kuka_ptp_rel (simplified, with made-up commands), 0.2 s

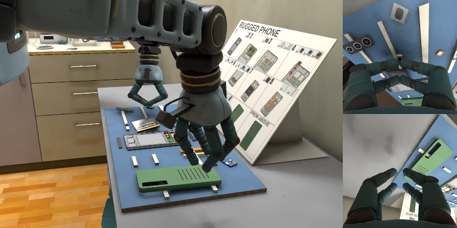R joints 114 73 -123 118 -91 67 103, 448 -290 116, 17 10 -98, -50 87 0, 12, tips 18 -14 131, 19 14 131, -19 14 131, -19 -14 131. L joints 61 54 -75 108 -97 78 34, 425 163 40, -8 -25 -97, 96 -29 0, 0, tips 19 7 109, 19 -8 110, -19 -6 108, -19 7 108. Torso joints 758. Base. Camera 264 -749 384, 23 90 -36, 97 -24 2

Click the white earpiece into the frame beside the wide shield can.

R: PTP_REL {A1 0.10, A2 0.08, A3 0.04, A4 0.12, A5 0.01, A6 0.12, A7 0.04}
R: GRIP(11.5)
L: PTP_REL {A1 2.13, A2 -7.79, A3 -1.73, A4 -4.43, A5 -2.08, A6 -0.29, A7 7.35}
